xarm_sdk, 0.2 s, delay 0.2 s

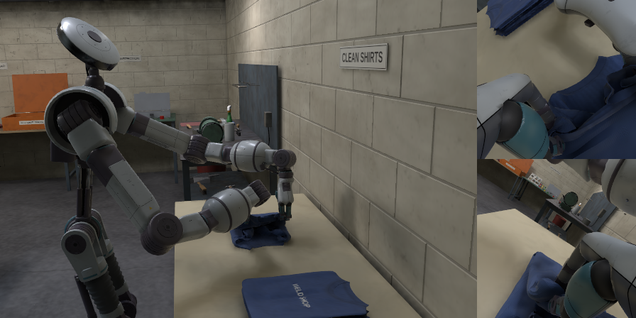R 601 39 92, -1 34 -94, 0 94 34, 1, tips 19 47 152, 25 68 154, 6 68 155. L 764 38 95, -1 34 -94, 0 94 34, 0, tips 20 -48 152, 25 -69 154, 6 -66 152. Base. Camera 343 -1826 774, 12 97 -22, 99 -13 -3
right.set_servo_cartesian([601.1, 38.5, 92.0, 159.8, -0.5, -179.8])
right.set_gripper_position(7)
right.move_thumb(19.0, 46.6, 152.0)
right.move_index(25.1, 67.9, 154.0)
right.move_middle(6.1, 68.0, 154.6)
left.set_servo_cartesian([763.5, 37.7, 95.2, 160.0, -0.3, 180.0])
left.set_gripper_position(0)
left.move_thumb(20.0, -47.6, 151.7)
left.move_index(25.1, -69.4, 153.9)
left.move_middle(5.6, -66.5, 152.3)
base.move(0.0, 0.0, 0.0)

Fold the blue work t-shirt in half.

right.set_servo_cartesian([600.2, 24.7, 80.8, 158.4, -0.6, -180.3])
right.set_gripper_position(0)
right.move_thumb(25.7, 78.5, 138.1)
right.move_index(29.0, 45.8, 144.1)
right.move_middle(6.7, 56.9, 149.1)
left.set_servo_cartesian([763.4, 23.8, 84.2, 158.4, 0.1, 179.9])
left.move_thumb(25.6, -78.1, 138.3)
left.move_index(28.6, -46.7, 144.1)
left.move_middle(6.7, -60.4, 149.2)
base.move(0.0, 0.1, 0.0)
